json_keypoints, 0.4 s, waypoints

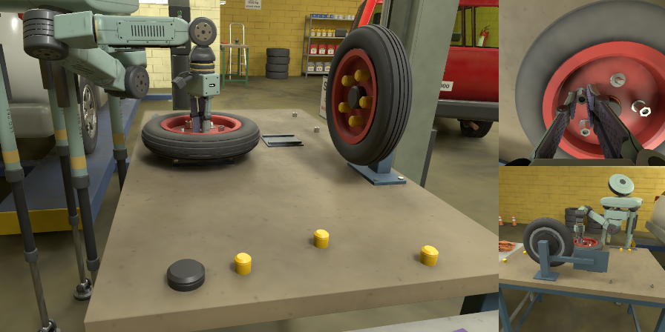R 541 -233 98, 0 0 -100, -76 65 0, 16. Base. Camera 781 -1169 357, -11 93 -35, 99 13 3
{"arm": {"points": [541.0, -233.3, 217.5, 554.6, -245.2, 97.5, 527.1, -221.5, 97.5]}, "base": [0.0, 0.0, 0.000]}

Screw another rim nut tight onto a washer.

{"arm": {"points": [541.1, -233.3, 217.7, 560.4, -250.0, 97.6, 521.4, -216.5, 97.7]}, "base": [0.0, -0.1, 0.000]}
